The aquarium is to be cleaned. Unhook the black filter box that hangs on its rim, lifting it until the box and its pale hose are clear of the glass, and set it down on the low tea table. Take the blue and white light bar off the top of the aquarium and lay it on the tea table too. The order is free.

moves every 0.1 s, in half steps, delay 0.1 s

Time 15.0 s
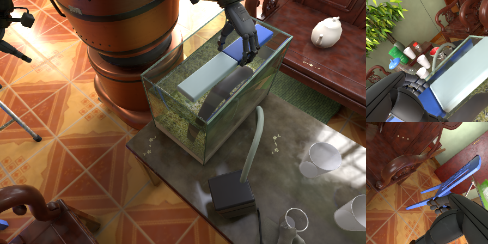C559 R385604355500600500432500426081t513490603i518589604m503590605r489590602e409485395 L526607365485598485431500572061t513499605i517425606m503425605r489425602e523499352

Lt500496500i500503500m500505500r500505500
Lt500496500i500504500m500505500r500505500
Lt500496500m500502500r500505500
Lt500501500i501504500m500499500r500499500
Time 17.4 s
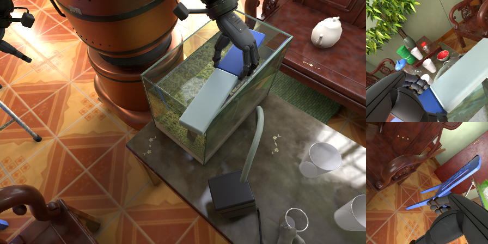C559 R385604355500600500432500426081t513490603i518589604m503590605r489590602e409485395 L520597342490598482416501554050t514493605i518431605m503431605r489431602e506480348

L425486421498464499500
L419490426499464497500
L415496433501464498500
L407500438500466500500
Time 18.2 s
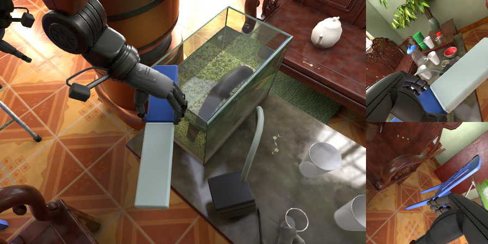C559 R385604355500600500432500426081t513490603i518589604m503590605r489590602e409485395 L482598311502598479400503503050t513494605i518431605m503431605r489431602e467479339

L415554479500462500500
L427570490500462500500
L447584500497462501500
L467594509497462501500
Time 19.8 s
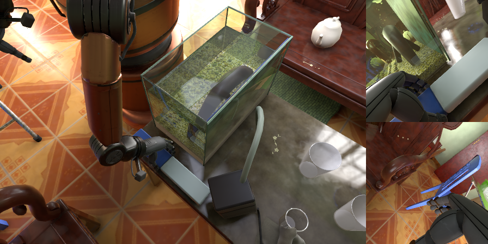C559 R385604355500600500432500426081t513490603i518589604m503590605r489590602e409485395 L478672320518597485430502429050t513494605i518431605m503431605r489431602e462559342

L500512500
L500502500
hold
hold
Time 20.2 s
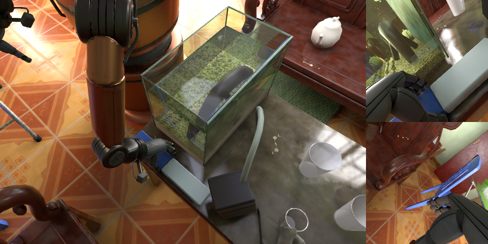C559 R385604355500600500432500426081t513490603i518589604m503590605r489590602e409485395 L478674320518597485430502429050t513494605i518431605m503431605r489431602e462565346

L500500500t500471495i499516498m501509499r500504499
Lt500490500i500506500m500503500r500501500
Lt500501500i500499500m500499500r500499500
Lt500503500i500497500m500497500r500497500
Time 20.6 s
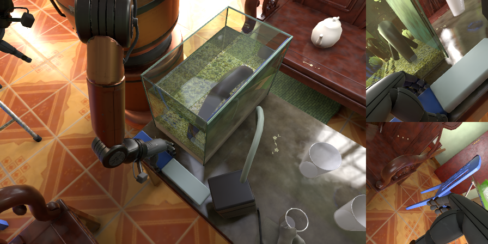C559 R385604355500600500432500426081t513490603i518589604m503590605r489590602e409485395 L478674320518597485430502429052t513495605i517431606m503431605r489431602e462565346

Lt500504500i500495500m500495500r500495500
Lt500511499i500487500m500487500r500488500
Lt500508500i500490500m500490500
Lt500504500m500494500
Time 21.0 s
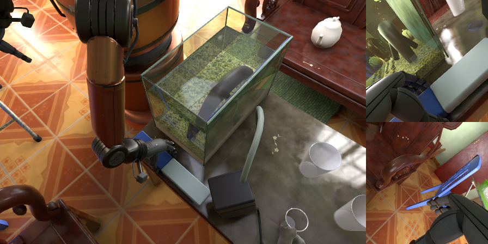C559 R385604355500600500432500426081t513490603i518589604m503590605r489590602e409485395 L478674320518597485430502429070t513503604i518420606m503421606r489422602e462565346

Lt500499500
L500498500
L500492500i500501500
L498472499
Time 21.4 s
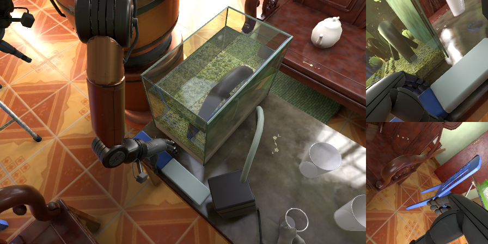C559 R385604355500600500432500426081t513490603i518589604m503590605r489590602e409485395 L478674320518597485430502429073t513504604i518418606m503418606r489418602e462565346

L498448496
L486428486
L476418474501498498500
L477412477
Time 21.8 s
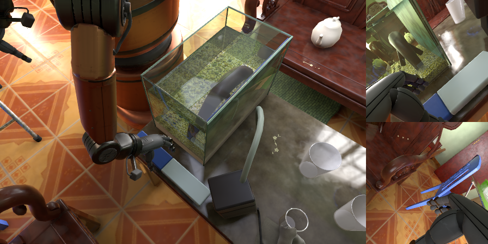C559 R385604355500600500432500426081t513490603i518589604m503590605r489590602e409485395 L476662318518597484430502429073t513503604i518419606m503418606r489418602e462552338

L484410484500500500500
L489424488e496420481
L492444490
L494470494
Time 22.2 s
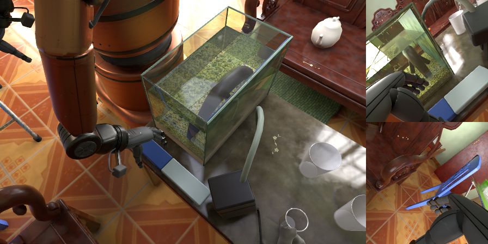C559 R385604355500600500432500426081t513490603i518589604m503590605r489590602e409485395 L473644314518597484430502429073t513504604i518419606m503418606r489418602e461533332

hold
hold
hold
hold
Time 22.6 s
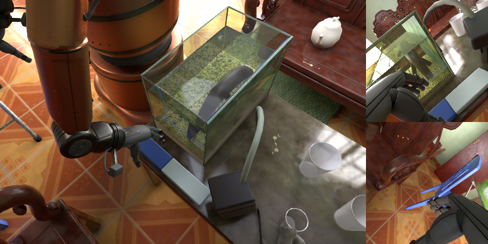C559 R385604355500600500432500426081t513490603i518589604m503590605r489590602e409485395 L472642314518597484430502429073t513504604i518419606m503418606r489418602e461530331

hold
hold
hold
hold
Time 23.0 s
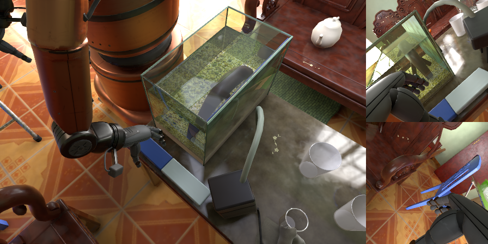C559 R385604355500600500432500426081t513490603i518589604m503590605r489590602e409485395 L472642314519597484430502429073t513504604i518419606m503418606r489418602e461530331

hold
hold
hold
hold
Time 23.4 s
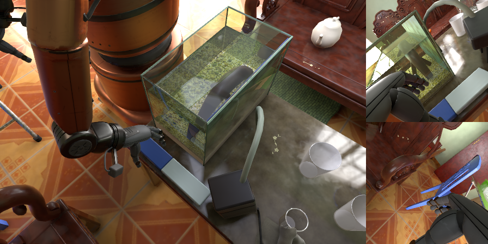C559 R385604355500600500432500426081t513490603i518589604m503590605r489590602e409485395 L472642314519597484430502429073t513504604i518419606m503418606r489418602e461530331

hold
hold
hold
hold
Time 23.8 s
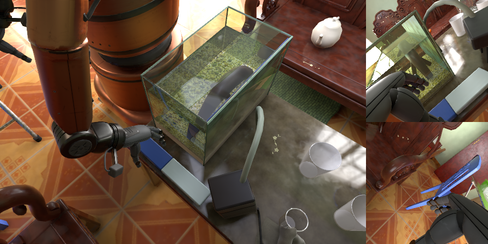C559 R385604355500600500432500426081t513490603i518589604m503590605r489590602e409485395 L472642314519597484430502429073t513504604i518419606m503418606r489418602e461530331

done
